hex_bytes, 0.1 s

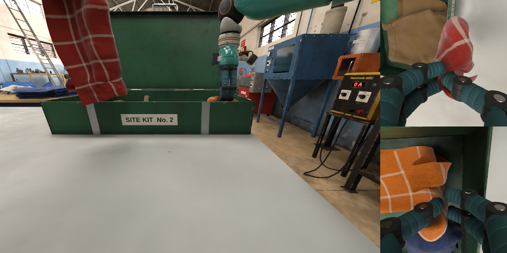R 110 67 441, -1 100 -3, 0 -3 -100, 0, tips 0 -7 144, 12 8 146, -12 8 146. L -225 -190 325, -1 95 30, 1 30 -95, 0, tips 0 6 143, 12 -6 145, -12 -7 146. Base. Head 0 20. Camera 172, 0 34 94, 100 0 0

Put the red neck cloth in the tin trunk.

8007CB80C81C801800FFF800800800800800800800800800800800800800800800FFF800800800800800800800800800800800800800800
